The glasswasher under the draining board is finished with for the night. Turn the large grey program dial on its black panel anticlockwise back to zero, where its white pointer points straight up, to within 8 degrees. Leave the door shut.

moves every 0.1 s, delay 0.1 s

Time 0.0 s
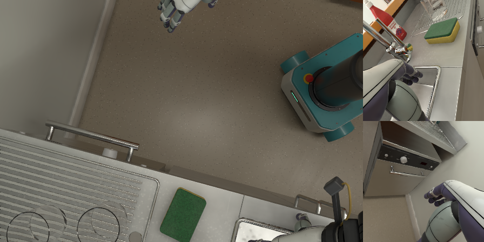C584 R502668329500600500414500450093t515490622i521603619m504605623r487605619l472601598e562633414 L546656210500600500586500550093t515510622i521397619m504395623r487394619l472399598e636644193

hold
R496499496499502498500t500503501i500498501m500499500r500499500 L500496503
R490497490497506495500t500507501i500497501m500498500r500498500l500499501 L498491507499499500500
R485497485495509492500t500501500i500499500m500499500 L496486512498498499500
R482496481493511490500t500504501i500498501m500498501r500498500l500498501 L496482517497497498500
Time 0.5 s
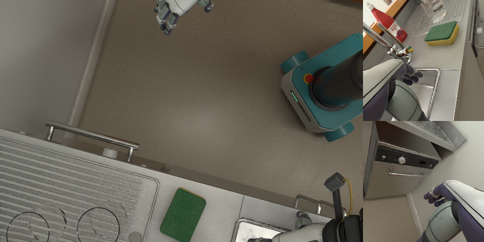C584 R499667325507600495410505457093t515495623i521601620m504604623r487603620l472601599e558639407 L545653213501600499586500552093t515510622i521397619m504395623r487394619l472399598e633642194

R480495478492513489500t500498499i500499500m500498500r500499500 L495480520496496499500
R480496478493513489500t500502500i500501500m500499500r500499500 L494481520496496499500e477485508
R480496479493513490500t500508501i500498501m500498500r500499500 L494484520497497498500e479479506
R481495480493513490500t500499500i500499500m500501500 L495484520497497498500e481476505
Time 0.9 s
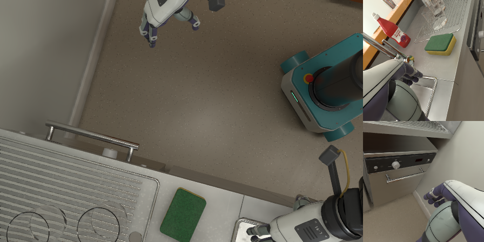C584 R490665315522596481405517474089t515497623i521601620m504602623r488602620l472599600e550645392 L542645221503600493583501556093t515510622i521397619m504395623r487394619l472399598e622636198

R481496480493513489500t500502500i500497501m500499500r500499500l500499501 L495486521496496499500e481475506
R481496480492513490500t500496498i500499500r500499500l500501499 L495487521496496499500e482476507
R482497481492513490500t500498499m500500499r500498500l500499501 L495489520497497499500e483476508
R483496483493513490500t500504500i500496501m500498500r500498500l500498501 L495490520497497499500e483477510
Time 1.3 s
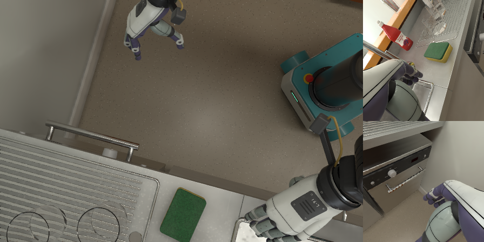C584 R482663306533588465406532490089t515496622i521598621m504601623r488600620l472599600e544647379 L540639230505599488579503561093t515510622i521397619m504395623r487394619l472399598e614625200

R483497483493513490500t500501500i500501500m500499500r500499500l500499500 L495491520497497498500e483477511
R484497484492513489500t500501500r500498500l500498501 L495492520497497498500e484476512
R485497485492513489500t500505500i500499500m500497500 L494493520497496499500e484478514
R486497486493513490500t500501500i500499500m500498500r500499500l500503499 L494493520496496499500e485477515
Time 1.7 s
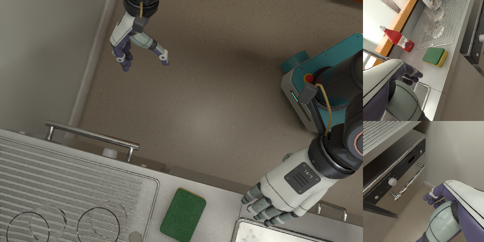C584 R475662298539576448412547504085t515499622i521598621m504600623r488598620l472597601e540645368 L537636239508598483576505565093t515510622i521397619m504395623r487394619l472399598e607615206

R487498487493513490500i500501500m500500499r500499500l500501499 L495495520496497499500e486475516
R489498488493513490500t500504500i500496501m500496500l500498501 L495495520497497499500e487474517
R490499490493513489500 L495496520497496499500e487477518
R491499491493513489500t500499500i500501500m500499501r500501500l501500500 L495497520497496499500e487479520
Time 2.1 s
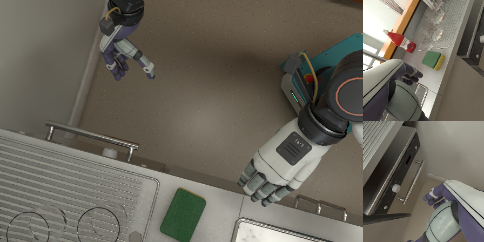C584 R470661292539563433423563515077t515503622i521594622m504596623r488597620l471596601e538643360 L535634247511597478572507569093t515510622i521397619m504395623r487394619l472398598e601604213

R492499493493513489500t500498500i500502500m500499500r500498500l500503499 L494497520497497499500e488480521
R493497494493513489500t500499500i500498501r500497500l500501500 L495496520496497499500e488481523
R495499495493513489500t500507500i500493502m500497500l500497502 L495498520496497499500e489483523
R495500496493513489500t500500499i500499500m500499500r500500499l501500500 L494499520497497499500e489484525
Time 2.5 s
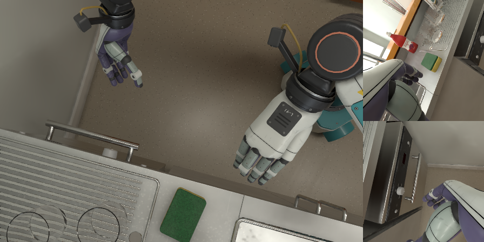C584 R467660288535551421437575520078t515502622i521594622m504595623r488595620l472598601e538642356 L533633255514595474569509572093t515510622i521397619m504395623r487394619l472398598e597597221

R495500496493513488500t500500499i500499500m500498500r500498500l500499501 L495499520497497498500e490487525
R496499496493512488500t500502500i500498500r500497500l500497501 L495498520497496499500e490487527
R496500495493512488500t500499500i500499500r500498500l500499501e500501498 L495499520497496499500e491488528
R496499495494512488500i500499500l500499500e499502494 L495500520497497499500e492490528
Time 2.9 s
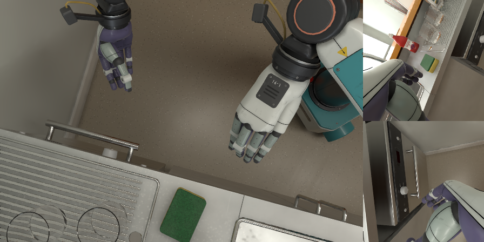C584 R464659286527535410457588522072t515505622i521590622m504593623r488592619l472594602e538642353 L530633264518594470565511575093t515510622i521397619m504395623r487394619l472398598e592591232

R495498495494512488500t500499500i500499500r500499500e500501492 L495499520496497499500e493491529
R496498493493512488500t500499500l500499501e500500493 L495499520496497499500e493492531
R495499494493512488500t500503500m500497500r500498500l500501500 L495500518497497499500e496493526
R495499493493512488500t500504500i500496501m500499500r500497500l500498501 L496499513498498499500
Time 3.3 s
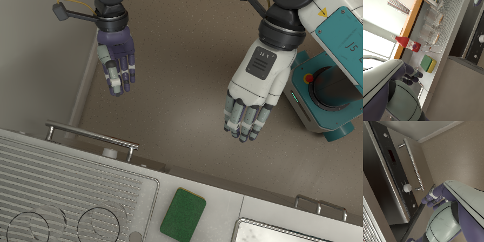C584 R461659283513521403481597518072t515504622i521589622m504592623r488591619l472594602e537642350 L527633273522591466561515578093t515510622i521397619m504395623r487394619l472398598e588586248

R495498492493512488500t500509500i500494501m500497500l500495502 L499499507
R495498493494512488500t500501500i500499500m500497500l500499501 L500500503
R495498492494512488500t500499500i500499500m500499500r500499500l500498501
R494498491493513488500t500505500i500497500m500498500r500498500l500496501
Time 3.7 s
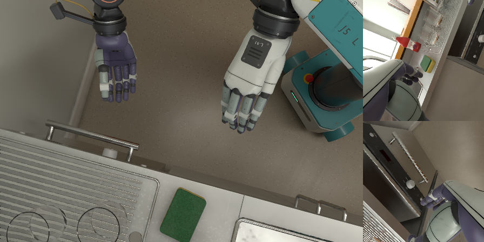C584 R458658279497510401503599510065t515508622i521586623m504589623r488589619l472592603e538642347 L527633275523591465561515578093t515510622i521397619m504395623r487394619l472398598e587586251

R494498491493513488500t500501500i499500500m500497500l500498501
R494498490493512488500t500502500i500499500m500498500l500498501
R495498491494511489500t500505500i500497500m500497500
R495497493495509492500t500499500i500501500m500499500 L501499500500499500500
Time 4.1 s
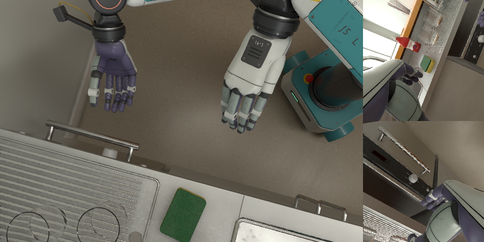C584 R455657275480502402522598497058t515512622i521583623m504586623r488587619l472588605e538643344 L527633275523591465561515578093t515510622i521397619m504395623r487394619l472398598e587586251

R497499495497505495500
R499499498499502498500i500503500
hold
hold
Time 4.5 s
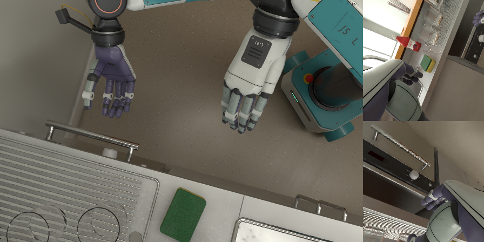C584 R454657274475500403526596494061t515510622i521586623m504586623r488587619l472588605e538643342 L527633275523591465560515579093t515510622i521397619m504395623r487394619l472398598e587586251

L500500500
hold
hold
R501498500
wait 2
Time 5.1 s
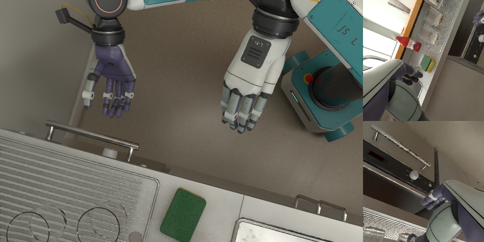C584 R454656274475500403526596494061t515510622i521586623m504586623r488587619l472588605e538643343 L527633275523591465560515579093t515510622i521397619m504395623r487394619l472398598e587586251

hold
R500502500 L500501500
R500506500e500509499 L500505500e499503499
R501511500e500518498 L500511500e498508498
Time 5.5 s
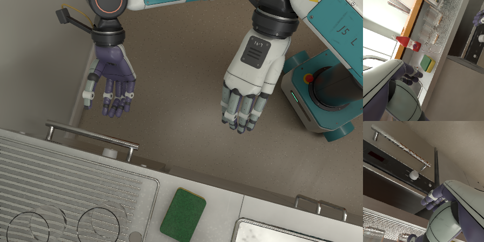C584 R454657274475500403526596494061t515510622i521586623m504586623r488587619l472588605e538644342 L527634275523591465560515579093t515510622i521397619m504395623r487394619l472398598e587587251

R500517500500500499500e499524498 L500516500e497514497
R500519500e498528498 L500519499e496517497
R500524499e499532498 L500524500e495519497
R500527499e499533498 L500527500e495520497
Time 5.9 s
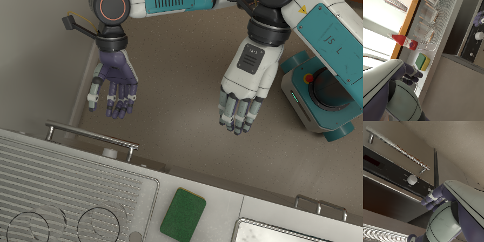C584 R454666274475501403527596494061t515510622i521586623m504586623r488587619l472588605e538653342 L527642275523591465560515579093t515510622i521397619m504395623r487394619l472398598e586592250

R500526500e499532498 L500525500500500499500e495519497
R500522500e498530499 L500521500e495518497
R501520500e498529499 L500519500e495517497
R501518500e498528499 L501518500e496516496
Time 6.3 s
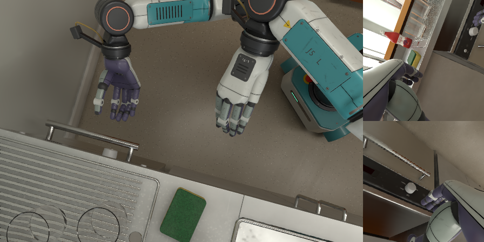C584 R454678274475501403527596494061t515510622i521586623m504586623r488587619l472588605e537671341 L526654275524591466560514579093t515510622i521397619m504395623r487394619l472398598e583603248

R500518500e498527499 L501519500e496516496
R500519500e497527499 L500519500e496516497
R500520500e498528499 L500520500e495516497
R501519500e498528499 L501519501e495516497
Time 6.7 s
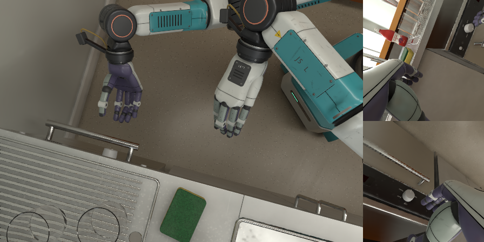C584 R454687274475501403527596494061t515510622i521586623m504586623r488587619l472588605e536683340 L526663275524591466560514579093t515510622i521397619m504395623r487394619l472398598e581610247

R501519500e498527499 L500519500e495516497
R500518500e497526499 L500518500e495515497
R500519500e497527499 L501519500e495515497
R500518500e497527499 L501519500e495516497
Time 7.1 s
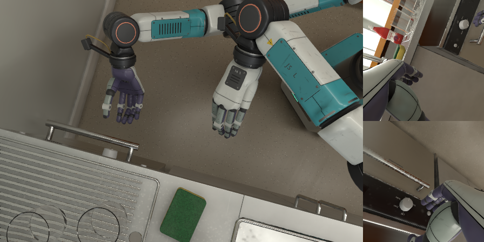C584 R454696274475501403527596494061t515510622i521586623m504586623r488587619l472588605e535695340 L526672275524591466560514579093t515510622i521397619m504395623r487394619l472398598e579617246

R501518500e497527499 L500518500e495516497
R501518500500500500500e497527499 L500518500e495516497
R501518501e497527498 L501519501e495515497
R500518500e497527498 L501519501e495515498
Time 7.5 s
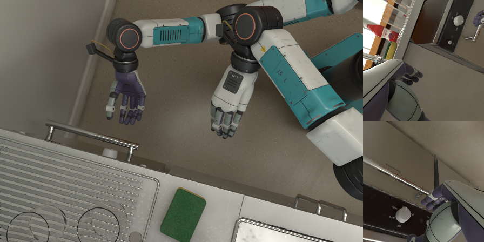C584 R454704274475501403527596494061t515510622i521586623m504586623r488587619l472588605e534704340 L526679275524591466560514579093t515510622i521397619m504395623r487394619l472398598e577623245

R500517500e497527498 L501518500e495515497
R501515500e497527498 L501516500e495515497
R501512500e496525498 L501513500500500501500e496514497
R500507500499500501500e496519498 L501508501e497510498
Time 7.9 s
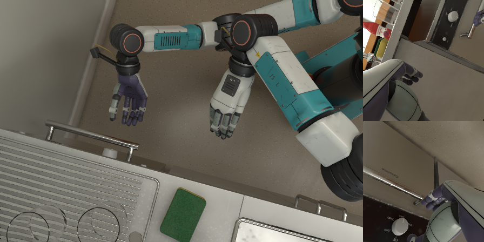C584 R454711274475501403527596494061t515510622i521586623m504586623r488587619l472588605e533716339 L527687275523591466560514579093t515510622i521397619m504395623r487394619l472398598e575629244

Re498510498 L501503501
R501498501
L501500500
hold
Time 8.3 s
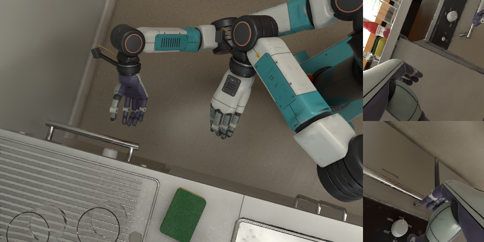C584 R454712274475500403526596493061t515510622i521586623m504586623r488587619l472588605e532722338 L527688275523591465560515578093t515510622i521397619m504395623r487394619l472398598e574632243

hold
hold
R496500485t500502500i500498500m500498500r500497500l501498501
R492500470t500505500i500499500r500495500l501496501
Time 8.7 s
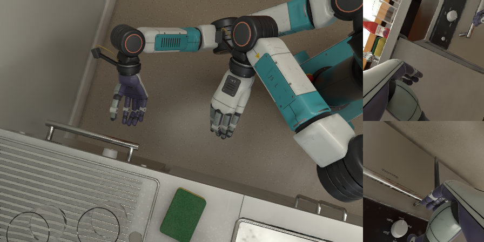C584 R453712272475500403526596493061t515510622i521586623m504585623r488586619l472587605e531721337 L527689275523591465560515579093t515510622i521397619m504395623r487394619l472398598e574632243

R490500463t500501500i500501500m500499500r500499500l500499500
R490500463t500503500i500498500m500496500r500497500l500497501
R492499469i500497500m500496500r500497500l500499500
R494499477t500504500i500496500m500495500r500495500
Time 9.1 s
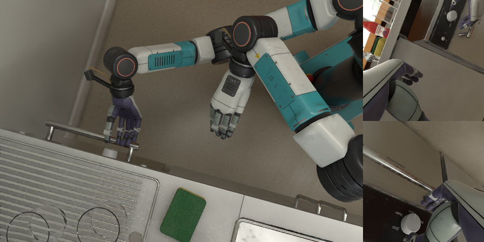C584 R449712256475500403526596493054t515514622i521583623m504581623r488582619l472584606e528714327 L527689275523591465560515579093t515510622i521397619m504395623r487394619l472398598e574632243

R496500485t500507500i500494500m500493500r499493500l500496501
R498500491t500509500i500492500m500491500r499491500l500493501
R499499496t500508500i500491500m500495500r500493500l500490502
Ri500493500m500494500r500495500l500491501
